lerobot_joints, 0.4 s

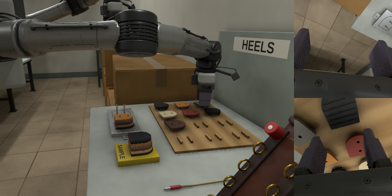R joints 95 45 -107 65 99 -79 55, 638 -402 842, -1 0 -100, -59 -81 1, 59. L joints 113 11 -86 93 113 -97 84, 448 -40 1083, 0 0 -100, 0 -100 0, 94. Torso joints 201. Base. Camera 63 -974 1091, 49 82 -30, 86 -51 0
{"right_j1.pos": 94.8, "right_j2.pos": 44.9, "right_j3.pos": -107.4, "right_j4.pos": 65.4, "right_j5.pos": 99.3, "right_j6.pos": -79.3, "right_j7.pos": 55.0, "right_grip.pos": 63, "left_j1.pos": 112.8, "left_j2.pos": 11.1, "left_j3.pos": -86.2, "left_j4.pos": 92.8, "left_j5.pos": 112.9, "left_j6.pos": -96.8, "left_j7.pos": 83.8, "left_grip.pos": 100, "t1.pos": 200.8, "forward.pos": 0.0, "left.pos": 0.0, "turn_left.pos": 0.0}

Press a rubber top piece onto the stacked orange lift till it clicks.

{"right_j1.pos": 93.5, "right_j2.pos": 44.1, "right_j3.pos": -107.0, "right_j4.pos": 62.4, "right_j5.pos": 99.2, "right_j6.pos": -78.5, "right_j7.pos": 50.7, "right_grip.pos": 63, "left_j1.pos": 112.8, "left_j2.pos": 11.2, "left_j3.pos": -86.2, "left_j4.pos": 92.8, "left_j5.pos": 112.9, "left_j6.pos": -96.8, "left_j7.pos": 83.8, "left_grip.pos": 100, "t1.pos": 200.8, "forward.pos": 0.1, "left.pos": 0.1, "turn_left.pos": 0.0}
